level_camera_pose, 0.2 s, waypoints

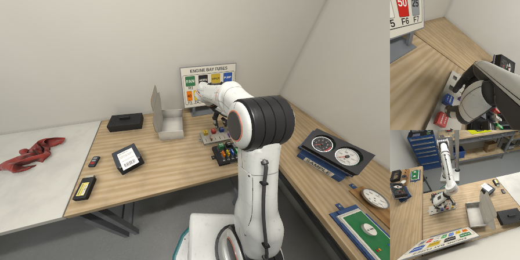R 174 565 632, 0 100 -1, 97 0 23, 22, tips 22 36 177, 22 98 178, 9 61 105, -14 57 94, -30 55 84. Base. Camera 641, 0 69 72, 100 0 0
R543641408500600499597500523022t500500500i500500500m500500500r500500500l500500500 B500500500

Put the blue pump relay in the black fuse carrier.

R544642408500600499597500523021i500499500
